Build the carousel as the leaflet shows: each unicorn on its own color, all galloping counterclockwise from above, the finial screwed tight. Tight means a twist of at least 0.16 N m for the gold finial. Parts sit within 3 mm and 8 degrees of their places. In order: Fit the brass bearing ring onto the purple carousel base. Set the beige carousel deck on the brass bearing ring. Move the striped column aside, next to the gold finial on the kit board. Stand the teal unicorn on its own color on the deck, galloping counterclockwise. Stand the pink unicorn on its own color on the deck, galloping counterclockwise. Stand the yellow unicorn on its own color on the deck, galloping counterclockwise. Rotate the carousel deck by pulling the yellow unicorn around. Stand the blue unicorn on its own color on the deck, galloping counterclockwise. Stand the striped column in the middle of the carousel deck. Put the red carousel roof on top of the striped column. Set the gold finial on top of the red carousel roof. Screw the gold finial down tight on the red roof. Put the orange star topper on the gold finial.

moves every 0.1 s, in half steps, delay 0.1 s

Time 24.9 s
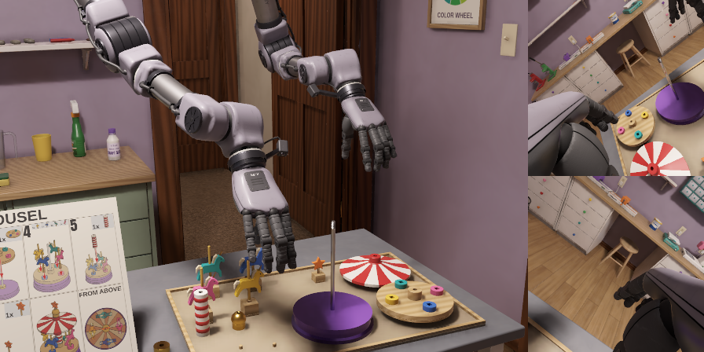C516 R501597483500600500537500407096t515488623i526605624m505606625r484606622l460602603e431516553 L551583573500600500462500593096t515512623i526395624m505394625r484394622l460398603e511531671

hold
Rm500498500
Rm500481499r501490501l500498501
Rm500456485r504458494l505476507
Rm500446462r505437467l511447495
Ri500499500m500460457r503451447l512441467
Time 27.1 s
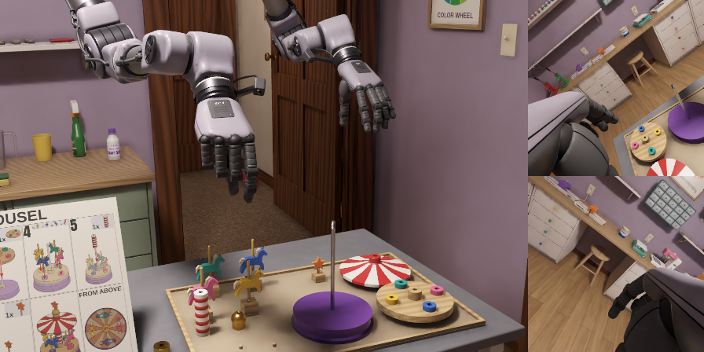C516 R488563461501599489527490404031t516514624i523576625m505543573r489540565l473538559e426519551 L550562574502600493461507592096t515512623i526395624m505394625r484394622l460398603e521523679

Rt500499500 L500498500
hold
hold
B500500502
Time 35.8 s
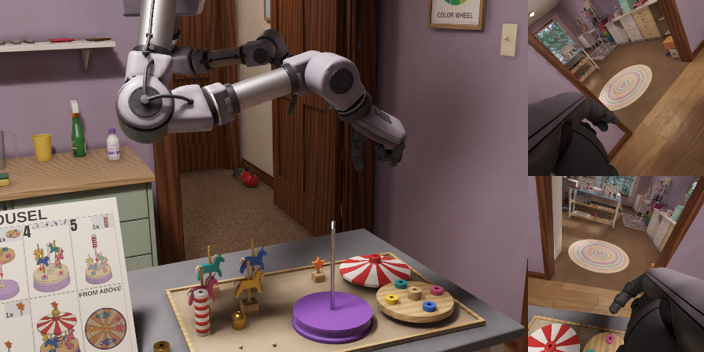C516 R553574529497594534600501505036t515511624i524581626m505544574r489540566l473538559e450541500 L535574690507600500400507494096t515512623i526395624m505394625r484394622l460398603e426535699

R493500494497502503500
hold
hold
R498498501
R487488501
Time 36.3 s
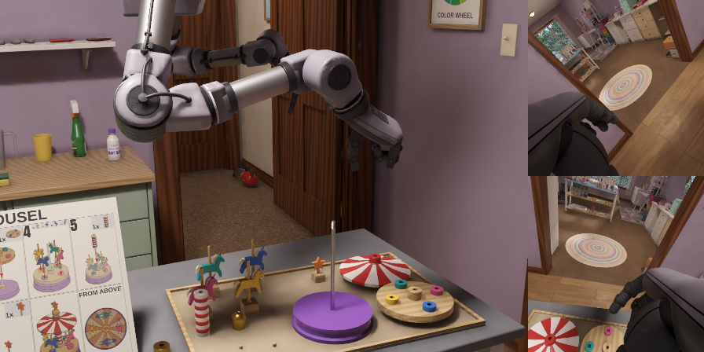C516 R551573528496595532600503504036t515511624i524581626m505544574r489540566l473538559e449540499 L535574690507600500400507494096t515512623i526395624m505394625r484394622l460398603e426535698

R470480500500498500500
R441488495500490500500
R419504490500480500500
R408522484500470500500
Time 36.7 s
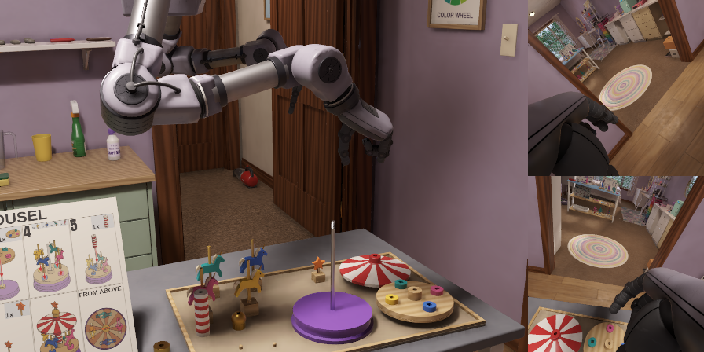C516 R544571527495595532600503507036t515511624i524581626m505544574r489540566l473538559e443533491 L535574690507600500400507494096t515512623i526395624m505394625r484394622l460398603e426535699

R406534480502466499500
R406544476503464501500
R410550474503464501500
R413554471501466502500
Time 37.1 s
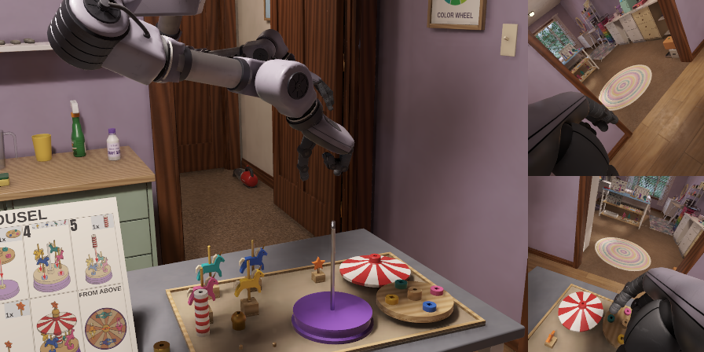C516 R524577523487595529595503530036t515511624i524581626m505544574r489540566l473538559e438502468 L535574690507600499400507494096t515512623i526395624m505394625r484394622l460398603e426535699

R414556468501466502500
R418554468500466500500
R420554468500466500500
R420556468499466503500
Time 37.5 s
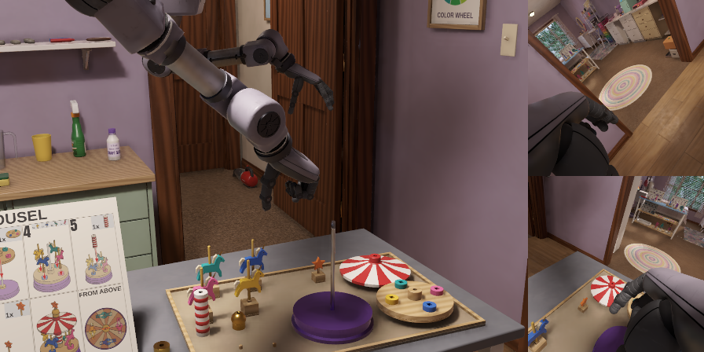C516 R505589517480595526585503553036t515511624i524581626m505544574r489540566l473538559e445486461 L535574690507600500400507494096t515512623i526395624m505394625r484394622l460398603e426535699

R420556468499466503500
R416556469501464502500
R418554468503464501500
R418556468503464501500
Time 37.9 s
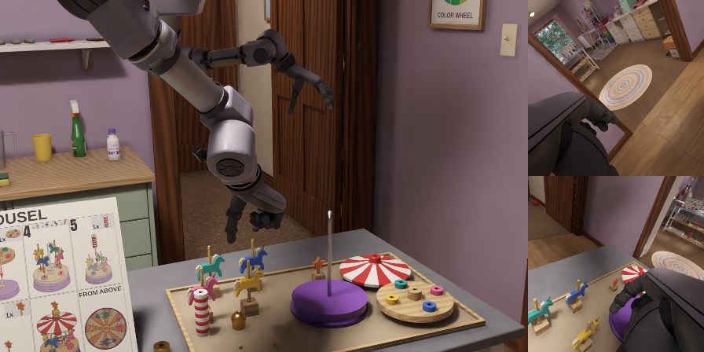C516 R488601510474595519569504572036t515511624i524581626m505544574r489540566l473538559e441489463 L535574690507600500400507494096t515512623i526395624m505394625r484394622l460398603e426535698

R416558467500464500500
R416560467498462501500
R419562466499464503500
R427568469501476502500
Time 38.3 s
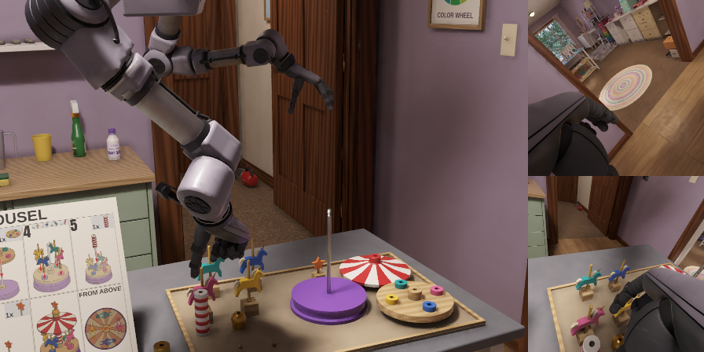C516 R469614502471595512547503588036t515511624i524581626m505544574r489540566l473538559e430501470 L535574690507600500400507494096t515512623i526395624m505394625r484394622l460398603e426535698

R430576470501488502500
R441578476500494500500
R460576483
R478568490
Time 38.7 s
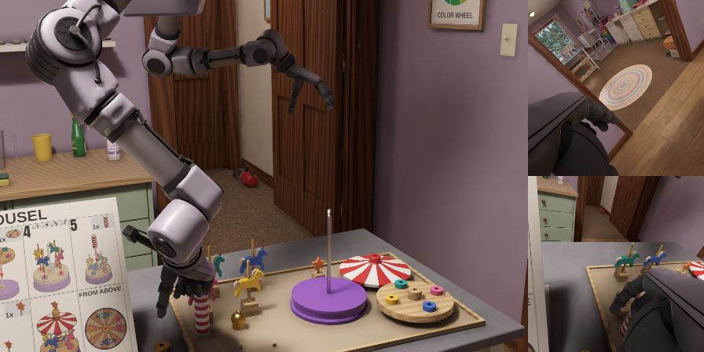C516 R455629496469595509537503593036t515511624i524581626m505544574r489540566l473538559e424515482 L535574690507600500400507494096t515512623i526395624m505394625r484394622l460398603e426535698

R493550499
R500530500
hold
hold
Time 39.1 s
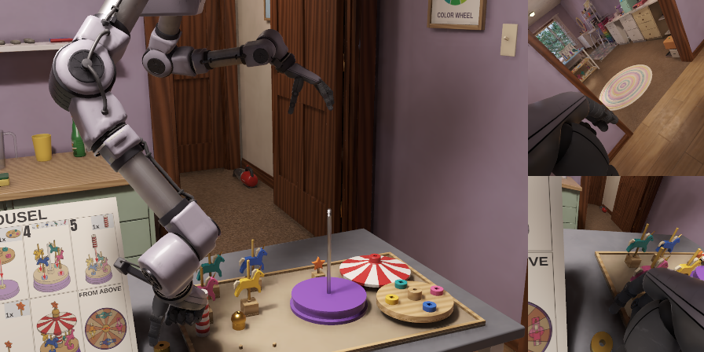C516 R452640495469595509537503593036t515511624i524581626m505544574r489540566l473538559e428526490 L535574690507600500400507494096t515512623i526395624m505394625r484394622l460398603e426535698

hold
R498514501t500502501i500499500
R498526501499500503500t500505501i500495500
R502530504t500505500
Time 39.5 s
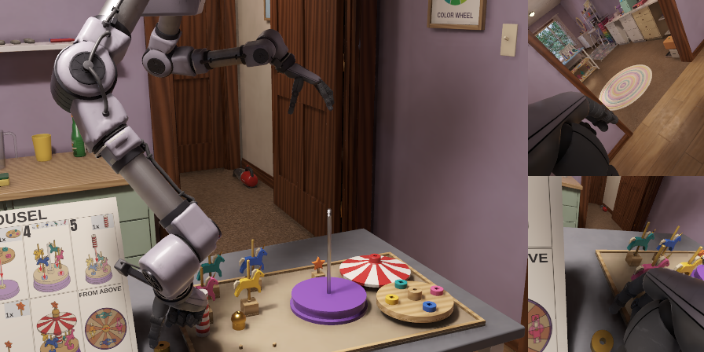C516 R451642494469595509536503593035t515512624i524581626m505544574r489540566l473538559e428527491 L535574690507600500400507494096t515512623i526395624m505394625r484394622l460398603e426535698

R501526502i500495500
R500518500t500504500i500494500
R500510500i500494500
Rt500504500i500494500
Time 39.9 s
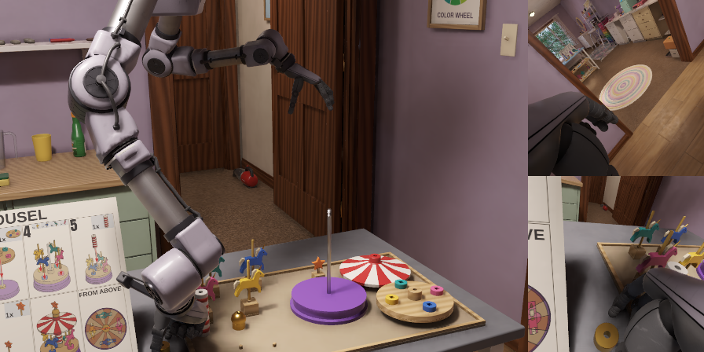C516 R451647495468594509536504593027t515517624i523574626m505544574r489540566l473538559e432532495 L535574690507600500400507494096t515512623i526395624m505394625r484394622l460398603e426535698

Rt500505500i500494500
R497500499t500505500i500494500
Rt500505500i500494500
Rt500505500i500494500
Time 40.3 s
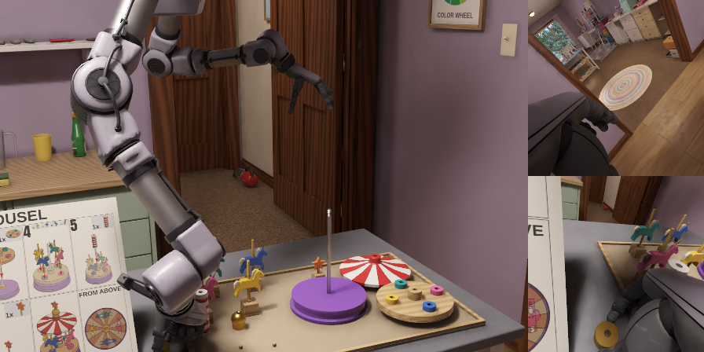C516 R451648495468594509536504593017t515523625i522566626m505544574r489540566l473538559e433532495 L535574690507600500400507494096t515512623i526395624m505394625r484394622l460398603e426535698

Rt500502499i500497499
Rt500507498i499493497m500500499r500500499l500500499
Rt501512497i499488496m500500497r500500497l500500497
Rt501514497i499487496
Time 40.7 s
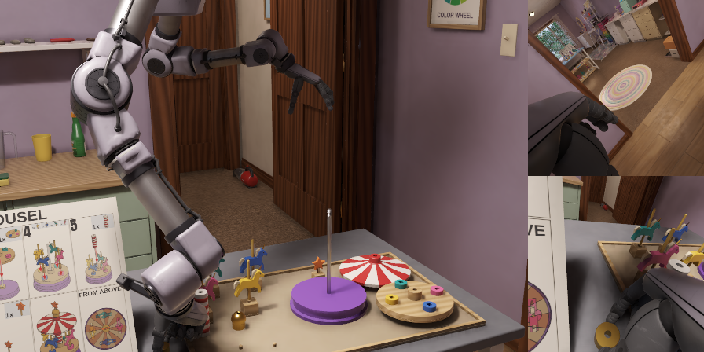C516 R451648495468594508536504593014t515524624i522564625m505544574r489540565l473538559e433532495 L535574690507600500400507494096t515512623i526395624m505394625r484394622l460398603e426535698

Rt502514497m500500497r500500497l500500498
Ri499487496m500500497r500500497l500500498
Rm500500497l500500498
R500498500m500500497r500500497l500500498
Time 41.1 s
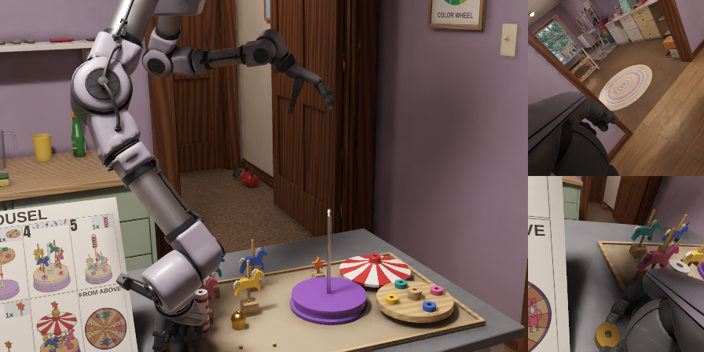C516 R451648495468594509536504593013t514525624i522563626m505544569r489540561l473538556e433532495 L535574690507600500400507494096t515512623i526395624m505394625r484394622l460398603e426535698

R502486499
R502472499t503514497m500500497r500501497l500501498
R501456497500502500500
R505442496m500500497r500501498l500501498
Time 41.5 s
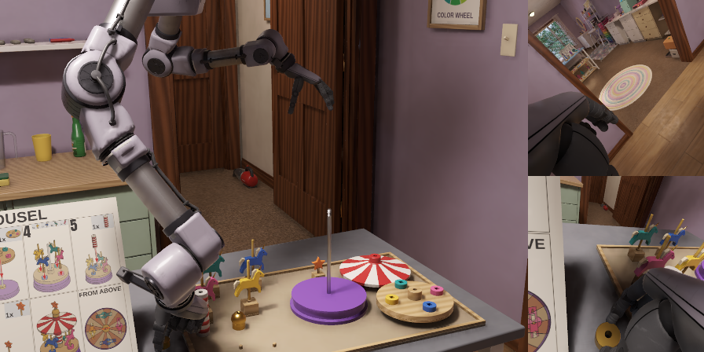C516 R451643495468594508536504593013t514525624i522563626m505544566r488541558l473538553e430530493 L535574690507600500400507494096t515512623i526395624m505394625r484394622l460398603e426535699

R515426494
R527414497
R538412507502502499500m500501499r500501499l500501499
R548414520502506499500
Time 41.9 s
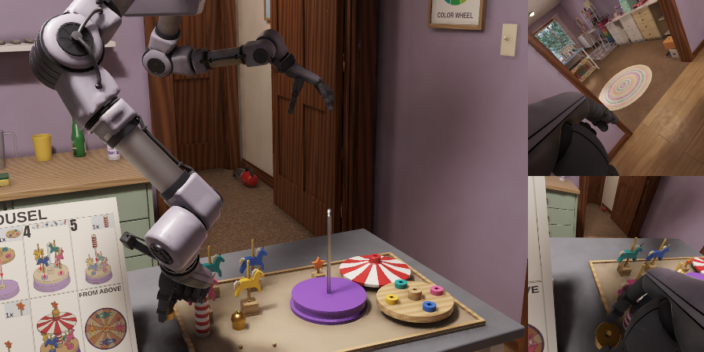C516 R455627494468594508537505593013t514525624i522563626m505544564r488542557l473539552e425515482 L535574690507600499400507494096t515512623i526395624m505394625r484394622l460398603e426535699

R554422537502516499500
R556432552500524500500
R554442568500530500500
R554450572502530499500
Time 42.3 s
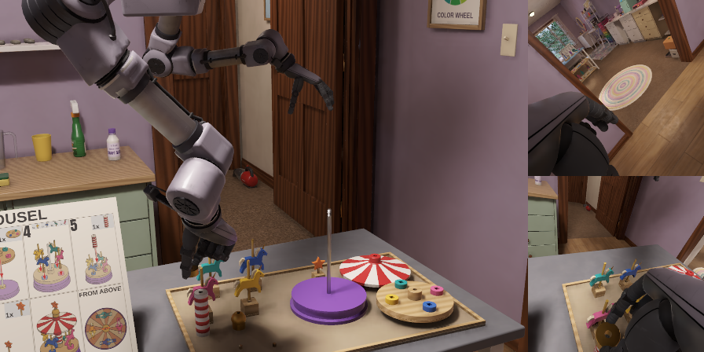C516 R467611503469594512548505587014t514525624i522563626m505545563r488543556l472540551e431497469 L535574690507600500400507494096t515512623i526395624m505394625r484394622l460398603e426535699

R554456579502532499500
R554460579502530499500
R553464581502530499500
R561464583499532498500
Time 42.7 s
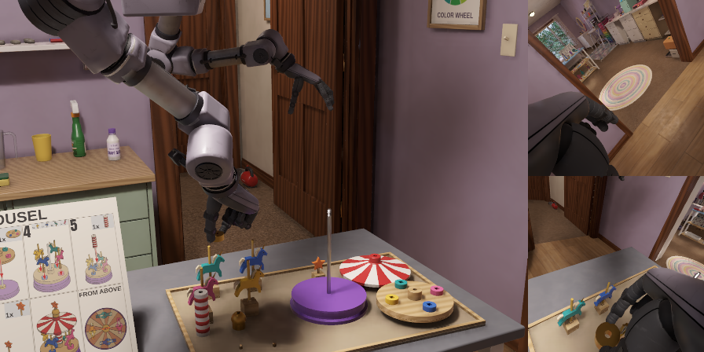C516 R478601520472594519566504575014t514525624i522563626m505545563r488543556l472540551e430494468 L535574690507600500400507494096t515512623i526395624m505394625r484394622l460398603e426535698

R563466579499532498500
R565468574499532498500
R574468568499532498500
R580472557500530500500
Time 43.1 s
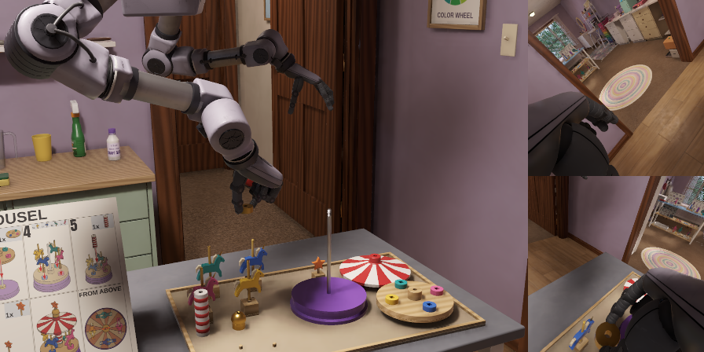C516 R492594536478594525582504557014t514525624i522563626m505545563r488543556l472540551e415511485 L535574690507600500400507494096t515512623i526395624m505394625r484394622l460398603e426535698

R590474535500530500500t504514497
R596478510499530498500
R598486485499530498500
R594494465500528500500
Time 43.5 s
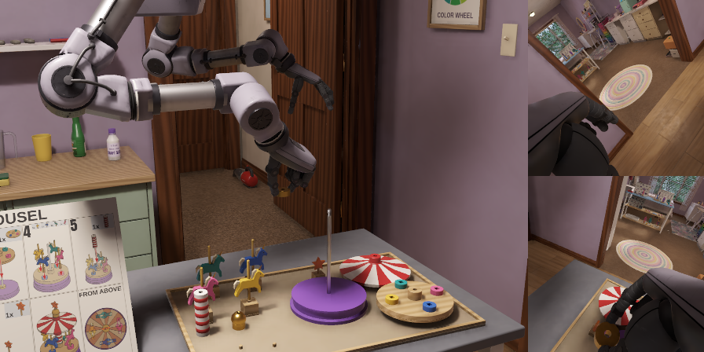C516 R512589542484594529593504537014t516525624i522563626m505545563r488543556l472540551e417531506 L535574690507600500400507494096t515512623i526395624m505394625r484394622l460398603e426535698

R584502452500526500500
R568506450499524498500
R548512459499520498500
R529516472497514499500
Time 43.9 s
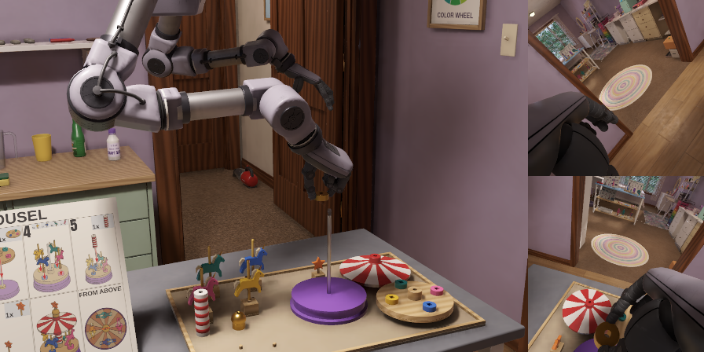C516 R529590533490594532598504519014t516525624i522563626m505545563r488543556l472540551e429536502 L535574690507600500400507494096t515512623i526395624m505394625r484394622l460398603e426535698

R513512485
R505504496500502500500
hold
R499500498
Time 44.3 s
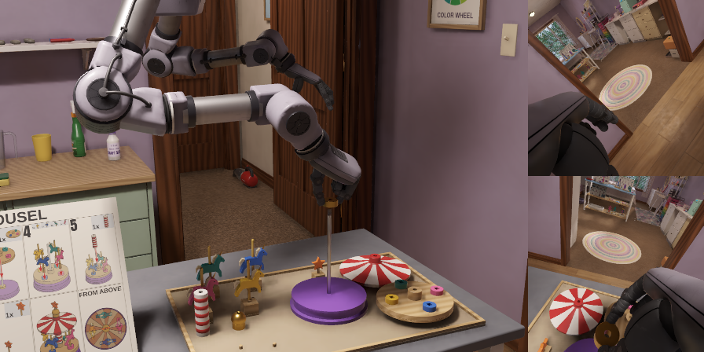C516 R532591530491594532599504515014t516525624i522563626m505545563r488543556l472540551e432537502 L535574690507600500400507494096t515512623i526395624m505394625r484394622l460398603e426535698

hold
R497504497499500498500
R497508497
R497510499
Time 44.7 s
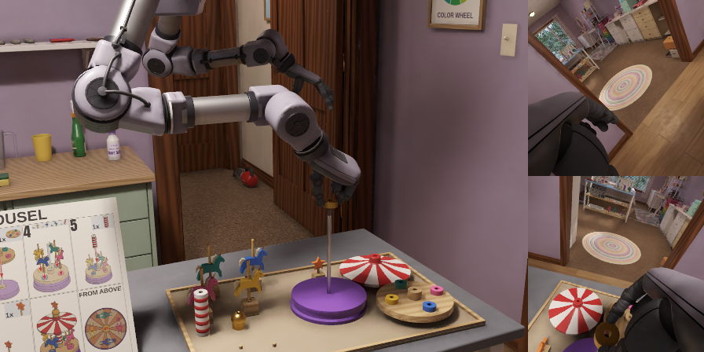C516 R532592530492595531599504515014t516525624i522563626m505545563r488543556l472540551e431536502 L535574690507600500400507494096t515512623i526395624m505394625r484394622l460398603e426535698

R500510500502500499500
R500510500
R499510498t501514497
R500510500
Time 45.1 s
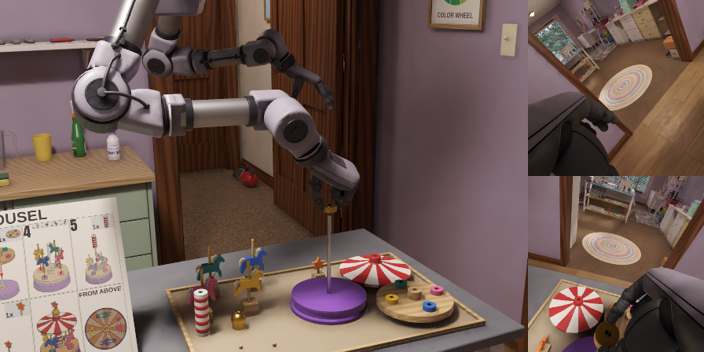C516 R531594530492594532599503515014t516525624i522563626m505545563r488543556l472540551e431536502 L535574690507600500400507494096t515512623i526395624m505394625r484394622l460398603e426535698

R500510500
hold
hold
hold
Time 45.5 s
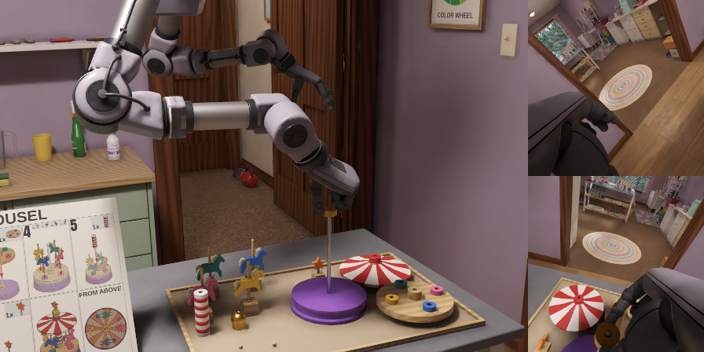C516 R531596530492594532599503515014t515525624i522563626m505545563r488543556l472540551e431537504 L535574690507600500400507494096t515512623i526395624m505394625r484394622l460398603e426535698

R500514500
R500532500
R500554500
R500566500
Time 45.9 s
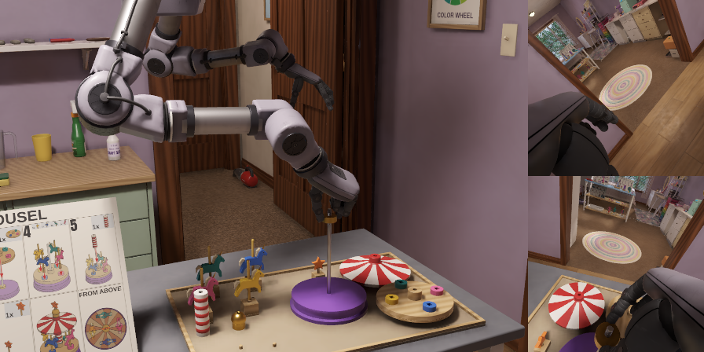C516 R532601530492594532599503515014t514525624i522563626m505545563r488543556l472540551e431538506 L535574690507600500400507494096t515512623i526395624m505394625r484394622l460398603e426535698

R500576500
R502580499
R500582500
R500580500
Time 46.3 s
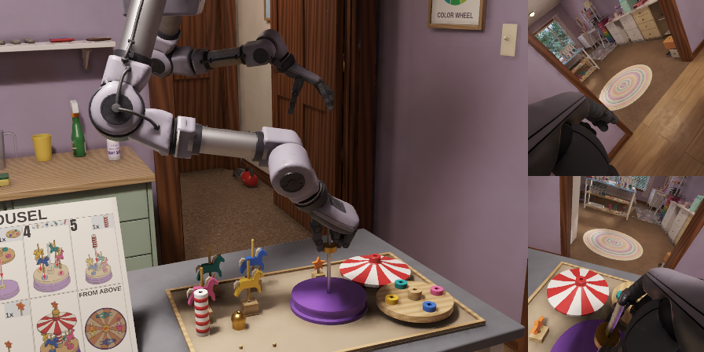C516 R532618530492594532599503515014t514525624i522563626m505545563r488543556l472540551e435543513 L535574690507600500400507494096t515512623i526395624m505394625r484394622l460398603e426535698

R500570500t504513497
R500562500
R499554498
R500544500
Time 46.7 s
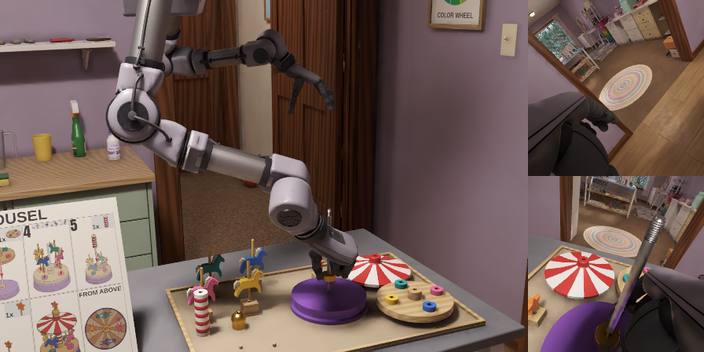C516 R532633530492594532599503515014t516525625i522563626m505545563r488543556l472540551e441547519 L535574690507600500400507494096t515512623i526395624m505394625r484394622l460398603e426535698

R500530500
R500522500
R500512500
hold
